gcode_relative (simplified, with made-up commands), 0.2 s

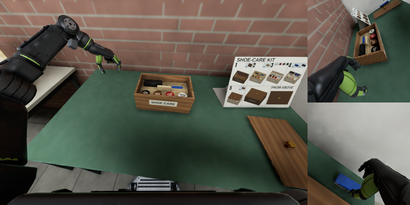R 225 -786 104, 5 -10 -99, -6 -99 10, 41, tips 15 9 125, 15 85 126, 6 44 74, -10 40 66, -22 39 60. L 603 232 222, 0 0 -100, -33 95 0, 60, tips 15 -9 124, 23 -84 125, 7 -84 125, -10 -40 66, -21 -39 60. Base. Head 0 49. Camera 99 -2 528, 66 0 -75, 0 -100 0

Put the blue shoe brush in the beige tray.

T1 G91 G1 X0.6 Y0.0 Z-3.3 A0.0 B0.0 C0.0 S38.3
T1 M100 (thumb) 0.2 2.4 0.1
T1 M100 (index) 0.0 -2.2 0.0
T2 G91 G1 X0.0 Y0.0 Z0.0 A0.0 B0.0 C0.0 S59.8
